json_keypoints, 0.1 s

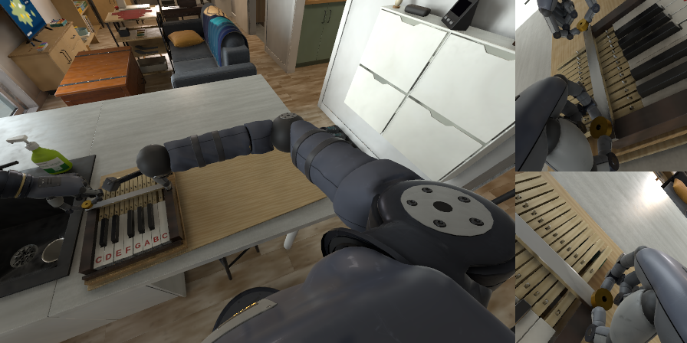R 567 11 988, 0 0 -100, 100 3 0, 9, tips 17 30 106, 18 64 108, 6 44 67, -10 40 60, -22 40 54. L 613 226 988, 0 -1 -100, 4 100 -1, 11, tips 19 -29 106, 18 -65 108, 7 -45 63, -10 -43 56, -22 -42 51. Base. Camera 113 -41 1497, 51 -34 -79, -55 -83 0
{"right": {"points": [567.4, 11.4, 1108.1, 552.7, 10.9, 988.1, 581.9, 12.0, 988.1], "thumb": [17.3, 29.8, 106.1], "index": [17.8, 64.5, 108.0], "middle": [6.4, 43.6, 67.1], "ring": [-9.8, 40.3, 59.8], "little": [-21.6, 40.2, 54.3]}, "left": {"points": [612.3, 226.7, 1108.2, 613.3, 241.3, 988.1, 612.1, 210.5, 988.3], "thumb": [18.6, -29.2, 106.2], "index": [17.8, -64.9, 108.3], "middle": [6.6, -45.1, 62.8], "ring": [-9.9, -43.2, 56.0], "little": [-22.0, -42.1, 50.8]}, "base": [0.0, 0.0, 0.000]}

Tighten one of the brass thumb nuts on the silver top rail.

{"right": {"points": [567.6, 11.1, 1107.4, 551.4, 10.5, 987.3, 584.1, 11.3, 987.4], "thumb": [16.2, 26.8, 106.6], "index": [16.8, 67.0, 107.5], "middle": [6.4, 43.7, 68.1], "ring": [-9.9, 40.3, 60.4], "little": [-21.4, 40.0, 55.1]}, "left": {"points": [613.4, 224.5, 1107.9, 613.6, 241.8, 988.0, 612.6, 207.7, 987.9], "thumb": [17.6, -26.1, 106.2], "index": [16.7, -67.5, 108.3], "middle": [6.6, -44.3, 63.3], "ring": [-10.1, -43.0, 55.9], "little": [-21.6, -42.1, 50.7]}}
